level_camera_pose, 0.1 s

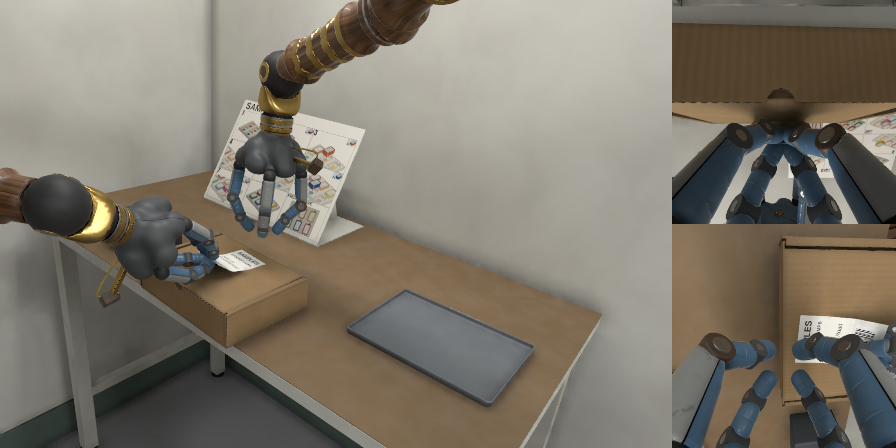R -105 392 912, -7 99 -8, -99 -8 -7, 32, tips 0 -26 179, 26 0 179, 0 26 179, -26 0 178. L -196 420 812, 52 54 66, -80 59 14, 2, tips 0 11 179, 12 0 180, 0 -11 180, -12 0 180. Base. Camera 1319, 3 38 92, 100 -9 0
R474598478493599492401492493032t500500500i500500500m500500500r500500500 L451605453552554566420559514002t500500500i500500500m500500500r500500500 B500500500

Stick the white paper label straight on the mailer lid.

Rt500499501m499500500 L452605453551554567420559513000t500494497i491499495m499509495r510500495
